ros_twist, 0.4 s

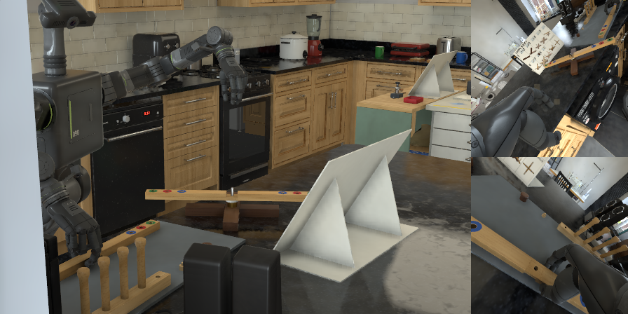R 317 -464 26, 0 0 -100, 97 -23 0, 27, tips 15 23 124, 24 65 126, 6 65 126, -10 40 66, -22 39 59. L 405 402 251, 0 -1 -100, -71 71 -1, 49, tips 15 -15 124, 24 -79 125, 7 -79 126, -10 -40 66, -21 -39 59. Camera 1015 -1696 625, -26 93 -25, 96 27 1

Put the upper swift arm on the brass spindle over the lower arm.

right_twist: {linear: {x: 0.000, y: -0.001, z: 0.016}, angular: {x: 0.02, y: -0.01, z: 0.00}}
right_gripper: {position: 0.009}
right_thumb: {thumb_x: 0.008, thumb_y: 0.055, thumb_z: -0.024}
right_index: {index_x: -0.004, index_y: -0.029, index_z: -0.010}
right_middle: {middle_x: -0.001, middle_y: -0.027, middle_z: -0.013}
right_ring: {ring_x: 0.000, ring_y: 0.000, ring_z: -0.012}
right_little: {little_x: 0.004, little_y: 0.003, little_z: -0.011}
left_twist: {linear: {x: 0.000, y: 0.000, z: 0.000}, angular: {x: 0.00, y: 0.00, z: 0.00}}
left_gripper: {position: 0.050}
left_thumb: {thumb_x: 0.000, thumb_y: 0.000, thumb_z: 0.000}
left_index: {index_x: 0.000, index_y: 0.000, index_z: 0.000}
left_middle: {middle_x: 0.000, middle_y: 0.000, middle_z: 0.000}
left_ring: {ring_x: 0.000, ring_y: 0.000, ring_z: 0.000}
left_little: {little_x: 0.000, little_y: 0.000, little_z: 0.000}
